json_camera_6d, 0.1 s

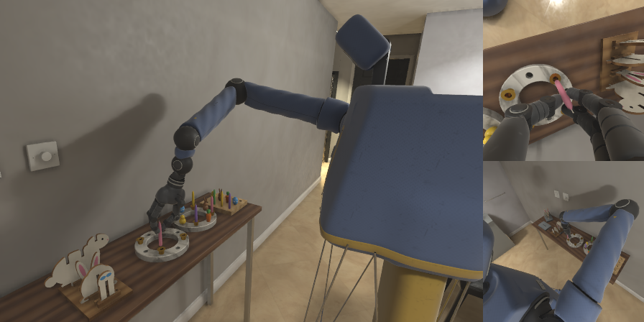R -311 250 1027, -37 91 20, -71 -13 -69, 1, tips 0 -12 177, 15 14 179, -15 7 176. Base. Camera 659, 3 -96 -26
{"arm": {"position": [-0.311, 0.250, 1.027], "rotation": [0.596, 0.395, -0.699, -0.715, -0.135, -0.686], "gripper": 0.001, "thumb": [0.000, -0.012, 0.177], "index": [0.015, 0.014, 0.179], "middle": [-0.015, 0.007, 0.176]}, "base": [0.000, 0.000, 0.000]}

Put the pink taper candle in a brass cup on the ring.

{"arm": {"position": [-0.311, 0.253, 1.027], "rotation": [0.598, 0.386, -0.702, -0.717, -0.133, -0.684], "gripper": 0.000, "thumb": [0.000, -0.008, 0.175], "index": [0.015, 0.007, 0.177], "middle": [-0.015, 0.008, 0.176]}, "base": [0.000, 0.000, -0.001]}
